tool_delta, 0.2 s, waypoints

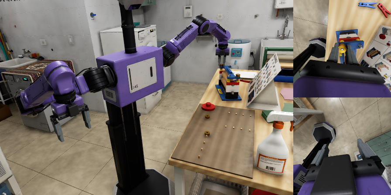R -293 392 618, 0 100 0, -72 0 -69, 94. L 543 471 1544, 0 100 0, 92 0 -40, 24. Base. Camera 661, -4 42 91, 100 9 0

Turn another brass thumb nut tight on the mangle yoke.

R500500500 L500500500500500502491 B500500500
